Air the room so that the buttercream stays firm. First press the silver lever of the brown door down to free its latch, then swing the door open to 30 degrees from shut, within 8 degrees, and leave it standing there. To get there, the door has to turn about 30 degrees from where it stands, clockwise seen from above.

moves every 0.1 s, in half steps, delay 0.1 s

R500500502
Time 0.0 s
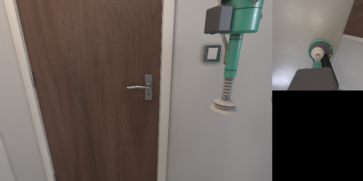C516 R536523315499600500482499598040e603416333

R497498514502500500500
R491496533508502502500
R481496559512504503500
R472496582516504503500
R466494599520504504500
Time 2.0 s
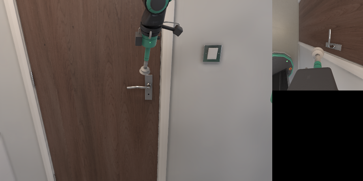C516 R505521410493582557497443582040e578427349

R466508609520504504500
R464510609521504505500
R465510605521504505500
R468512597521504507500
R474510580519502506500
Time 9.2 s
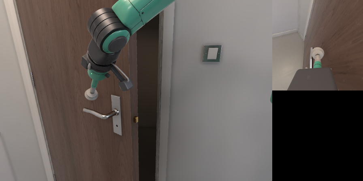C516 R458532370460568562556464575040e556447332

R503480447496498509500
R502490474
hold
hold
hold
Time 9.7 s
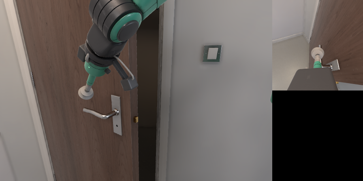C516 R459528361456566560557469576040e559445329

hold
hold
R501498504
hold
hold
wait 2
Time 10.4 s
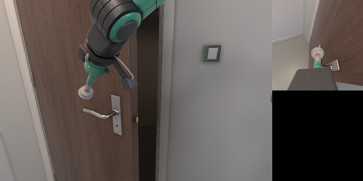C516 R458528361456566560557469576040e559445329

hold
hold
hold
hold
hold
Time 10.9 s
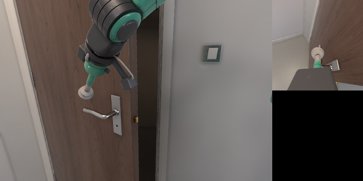C516 R458528361456566560557469576040e559445329

done
